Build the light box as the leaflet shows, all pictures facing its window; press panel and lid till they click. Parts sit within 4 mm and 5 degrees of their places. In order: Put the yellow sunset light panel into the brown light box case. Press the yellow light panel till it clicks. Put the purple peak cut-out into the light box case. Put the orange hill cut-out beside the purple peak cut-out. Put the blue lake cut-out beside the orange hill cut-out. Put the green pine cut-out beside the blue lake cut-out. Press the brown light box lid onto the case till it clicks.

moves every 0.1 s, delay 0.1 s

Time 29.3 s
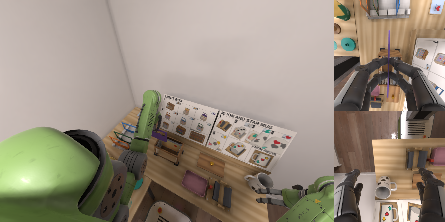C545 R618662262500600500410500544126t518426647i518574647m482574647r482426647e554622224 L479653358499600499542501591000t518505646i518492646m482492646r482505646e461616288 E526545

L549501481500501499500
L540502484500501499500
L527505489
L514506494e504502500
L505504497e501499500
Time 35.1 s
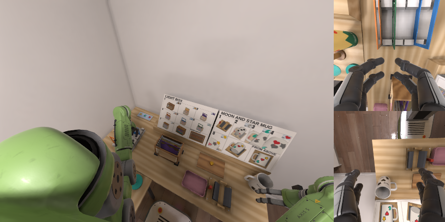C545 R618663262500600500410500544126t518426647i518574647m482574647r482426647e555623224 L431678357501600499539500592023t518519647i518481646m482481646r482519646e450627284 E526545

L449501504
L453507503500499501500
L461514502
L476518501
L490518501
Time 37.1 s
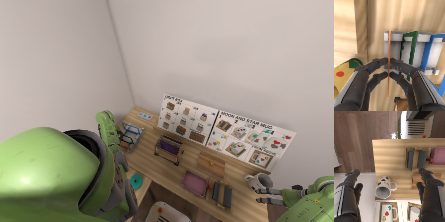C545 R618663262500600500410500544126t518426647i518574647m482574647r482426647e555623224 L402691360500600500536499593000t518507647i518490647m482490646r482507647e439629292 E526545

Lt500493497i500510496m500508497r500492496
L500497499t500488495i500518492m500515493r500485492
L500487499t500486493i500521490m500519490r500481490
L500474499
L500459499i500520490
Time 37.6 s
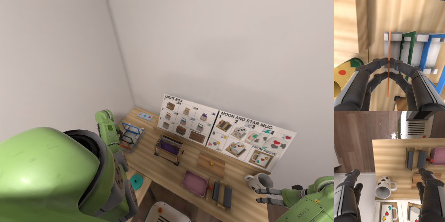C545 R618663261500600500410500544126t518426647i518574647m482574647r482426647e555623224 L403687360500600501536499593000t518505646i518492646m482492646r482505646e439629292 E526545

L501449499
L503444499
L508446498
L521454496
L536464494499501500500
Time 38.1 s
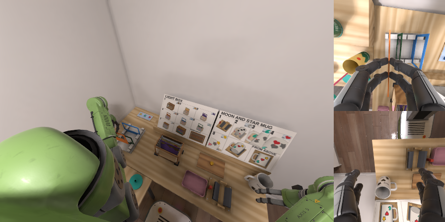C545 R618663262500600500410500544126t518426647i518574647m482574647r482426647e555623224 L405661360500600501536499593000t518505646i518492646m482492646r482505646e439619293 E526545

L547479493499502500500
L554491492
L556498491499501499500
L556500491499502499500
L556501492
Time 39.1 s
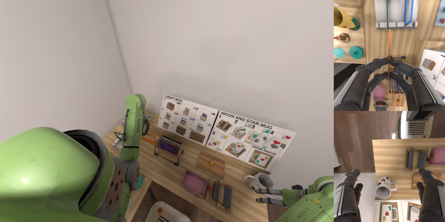C545 R618663262500600500410500544126t518426647i518574647m482574647r482426647e554623224 L460654352499600501541499591000t518505646i518492646m482492646r482505646e456617280 E526545

L556501492499502499500
L555501492
L554500492500501499500
L550501492500501499500
L537504494
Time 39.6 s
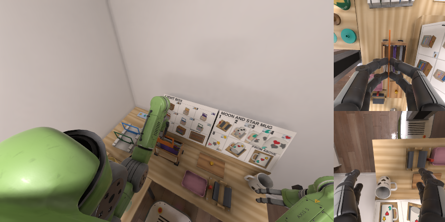C545 R618663262500600500410500544126t518426647i518574647m482574647r482426647e554623224 L490654348499600500543500590000t518505646i518492646m482492646r482505646e463618281 E526545

L523507495e506505503
L510505497e502503501
L502502499500501499500
hold
L499499499
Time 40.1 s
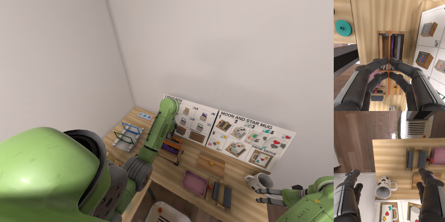C545 R618663262500600500410500544126t518426647i518574647m482574647r482426647e554623224 L498656347500600500544500590000t518505646i518492646m482492646r482505646e466620282 E526545

hold
L500501499
L499504499501500500500
L499505499
L499504499e500501499
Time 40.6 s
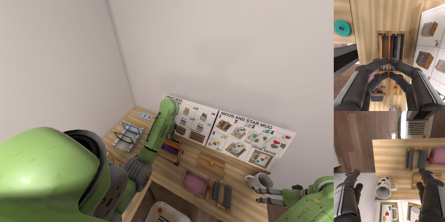C545 R618663262500600500410500544126t518426647i518574647m482574647r482426647e554623224 L498657347500600501544499590000t518505646i518492646m482492646r482505646e466621282 E526545

L499504499e500499500
L499504499e500500500
L499505499e500502500
L500504499e500502500
L499504499e500501499
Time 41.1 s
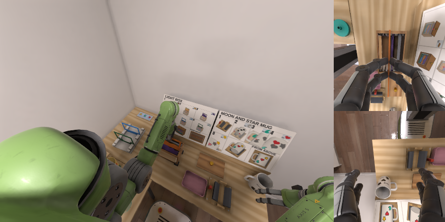C545 R618663262500600500410500544126t518426647i518574647m482574647r482426647e554623224 L499660347500600501544499590000t518505646i518492646m482492646r482505646e466622281 E526545

L499504499e500501499
L499503499e500500499
hold
hold
hold
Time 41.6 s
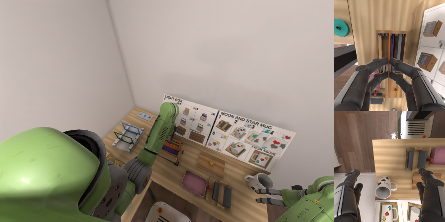C545 R618663262500600500410500544126t518426647i518574647m482574647r482426647e554623224 L498662347500600501544499590000t518505646i518492646m482492646r482505646e465622281 E526545

L500510499
L499522499
L499531499
L499534500
L499535500
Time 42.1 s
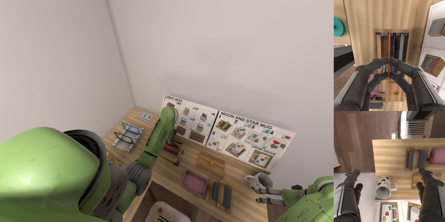C545 R618663262500600500410500544126t518426647i518574647m482574647r482426647e554623224 L498672347500600501544500590000t518505646i518492646m482492646r482505646e465627280 E526545

L499534499
L499528499
L499522499
L499512499
hold
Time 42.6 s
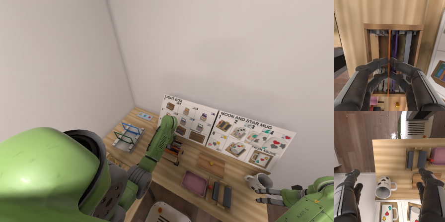C545 R618663262500600500410500544126t518426647i518574647m482574647r482426647e554623224 L498688347500600501544500590000t518505646i518492646m482492646r482505646e464635278 E526545

hold
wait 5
L499499500t500493497i500510496m500509496r500491496
L499498500t500499500i500501500m500501500r500499500
L499497499t500501500i500499500m500499500r500501500
L499496499t500502500i500499500m500499500r500501500
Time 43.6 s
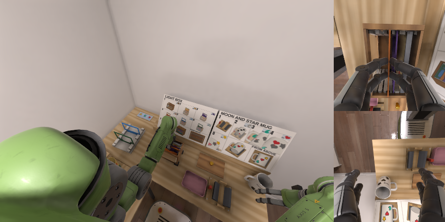C545 R618663262500600500410500544126t518426647i518574647m482574647r482426647e554623224 L498688347500600501544499590000t518506647i518491647m482491646r482506646e464635278 E526545

L498488500t500502499i500498499m500498499r500502499
L495479502t500502499i500498499m500498499r500502499
L483478509500499500500t500509500i500492500m500492500r500509500
L469482516t500511500i500491500m500490500r500511500
L460490522m500493501r500509501
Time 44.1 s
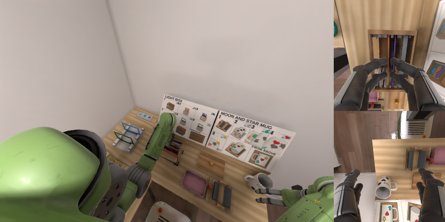C545 R618663262500600500410500544126t518426647i518574647m482574647r482426647e554623224 L495680349500600501544499590008t518511646i518487646m482487646r482510646e464632279 E526545

L456496524500499501500i500497500
L455499525500498501500
L455499525r500501500
L455499525500499500500
L455499524
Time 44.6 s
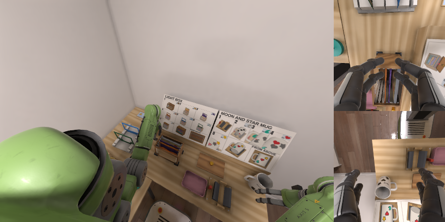C545 R618663262500600500410500544126t518426647i518574647m482574647r482426647e554623224 L473678362500600500542500591023t518520646i518481647m482480647r482519647e460629287 E526545

L455500524501498501500
L456499524501498501500
L456499524
L455499524500499501500
L456499524
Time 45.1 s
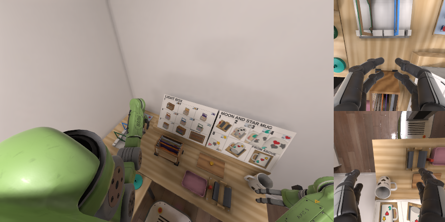C545 R618663261500600500410500544126t518426647i518574647m482574647r482426647e554623224 L449678376500600500540500592023t518520646i518481647m482480647r482519647e453626299 E526545

L456499524501499500500
L456499524501498500500
L457500524
L461507522501499501500
L468514518
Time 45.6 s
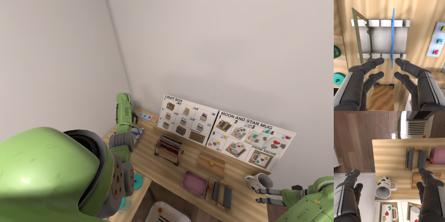C545 R618663261500600500410500544126t518426647i518574647m482574647r482426647e554623224 L425678389501600499538501593023t518520646i518481647m482480647r482519647e443619314 E526545

L481518510
L493517504
L499511500
L501503499
hold
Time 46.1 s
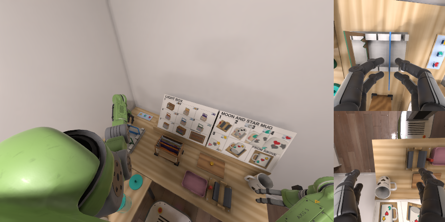C545 R618663261500600500410500544126t518426647i518574647m482574647r482426647e555623223 L416686394500600499537501593023t518520646i518481647m482480647r482519647e438616321 E526545

hold
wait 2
L501499499
hold
L501498498
L501498498
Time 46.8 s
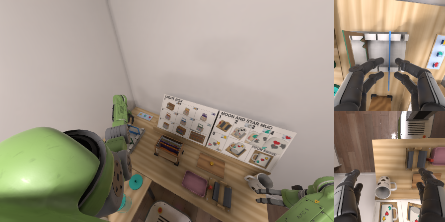C545 R618663261500600500410500544126t518426647i518574647m482574647r482426647e555623223 L416687394500600500537500593023t518520646i518481647m482480647r482519647e438617321 E526545

hold
hold
L500504499t500496500i500505500m500505500r500495500
L500509499500499500500
L501510499t500496500i500505500m500505500r500495500
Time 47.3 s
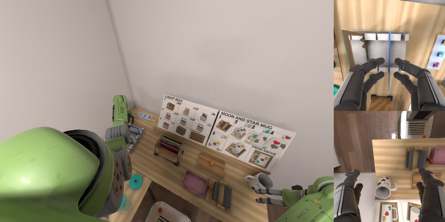C545 R618663261500600500410500544126t518426647i518574647m482574647r482426647e555623224 L416688394500600500537500593019t518517646i518483647m482482647r482517647e438617321 E526545

L501508499t500496500i500505500m500505500r500495500
Lt500496500i500505500m500505500r500495500
L500500499t500496501i500505500m500505500r500495500
Lt500496501i500505500m500505500r500495500
Lt500495500i500505500m500505500r500495500
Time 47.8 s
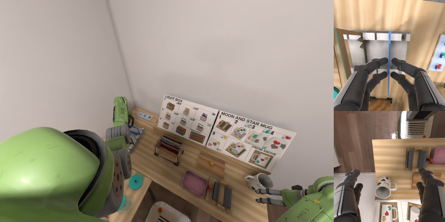C545 R618663261500600500410500544126t518426647i518574647m482574647r482426647e555623223 L416691394500600500536500593005t518511647i518490647m482489647r482510647e438618321 E526545

Lt500494500i500505500m500506500r500495500
Lt500497499i500504498m500504498r500496498
Lt500493496i500511494m500511494r500488494
Lt500488493i500518490m500518490r500482490
Lt500487493i500520490m500519490r500480490
Li500519490r500481490
L500497498
L500486498
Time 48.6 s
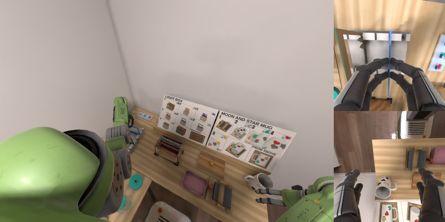C545 R618663261500600500410500544126t518426647i518574647m482574647r482426647e555623223 L416691394500600500536500593000t518507646i518493646m482493646r482507646e438618321 E526545

L500473499
L501460499
L501450498
L503445497
L506446495
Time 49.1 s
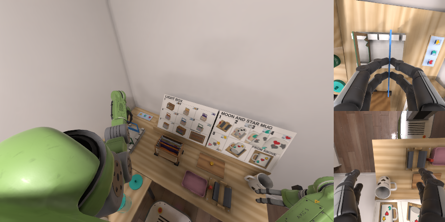C545 R618663261500600500410500544126t518426647i518574647m482574647r482426647e555623223 L416675394500600500536500593000t518507646i518493646m482493646r482507646e438614320 E526545

L518454488
L530464480499501500500
L540478474
L546491470499502499500
L548498469
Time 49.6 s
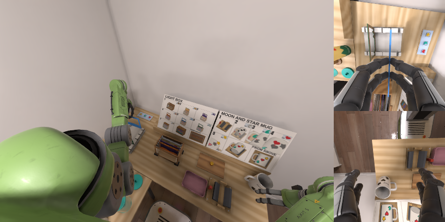C545 R618663261500600500410500544126t518426647i518574647m482574647r482426647e555623223 L427654387499600501537499593000t518507646i518493646m482493646r482507646e444609313 E526545

L548500469
L547501469499501500500
L547502469499502500500
L548501469
L547501469498502499500
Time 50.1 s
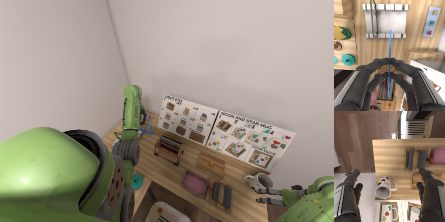C545 R618663261500600500410500544126t518426647i518574647m482574647r482426647e554623224 L452654372499600502539499592000t518507646i518493646m482493646r482507646e455615297 E526545

L547501469
L547501469499501499500
L547501469499501500500
L547501469499502499500
L545501470
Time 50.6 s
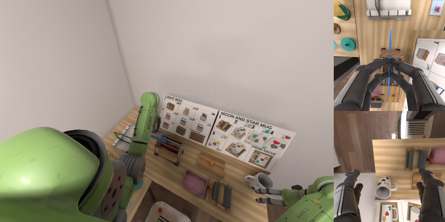C545 R618663262500600500410500544126t518426647i518574647m482574647r482426647e554623224 L477654356499600501541499591000t518507646i518493646m482493646r482507646e461617284 E526545

L542502472499501499500
L531505478
L520508486
L509506493
L502502497500501499500
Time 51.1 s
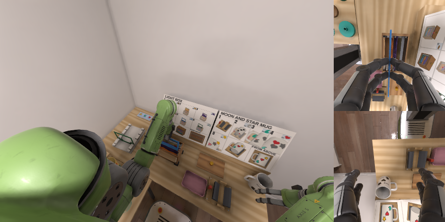C545 R618663262500600500410500544126t518426647i518574647m482574647r482426647e554623224 L496656344500600501543500590000t518507646i518493646m482493646r482507646e464620278 E526545

L499500499
hold
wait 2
L499500499
L498500499
hold
